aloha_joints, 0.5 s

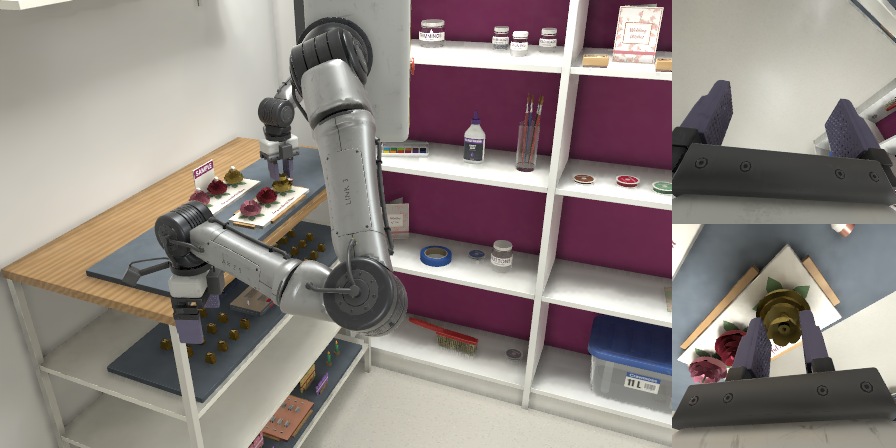R joints 18 79 -65 129 49 -63 -72, 256 -374 80, 0 0 -100, -78 -63 0, 31. L joints -22 44 1 132 42 -101 28, 266 363 112, 0 0 -100, 0 -100 0, 94. Torso joints 549. Base. Camera -79 1251 742, 10 -89 -45, -99 -10 -4
[-0.378, 0.771, 0.022, 2.312, 0.731, -1.761, 0.486, 1.00, 0.314, 1.384, -1.142, 2.250, 0.849, -1.102, -1.253, 0.33, 0.549, 0.000, 0.000, 0.000]

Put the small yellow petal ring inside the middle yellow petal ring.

[-0.378, 0.771, 0.023, 2.312, 0.732, -1.761, 0.486, 1.00, 0.307, 1.368, -1.148, 2.230, 0.835, -1.094, -1.254, 0.40, 0.549, 0.000, 0.000, 0.000]
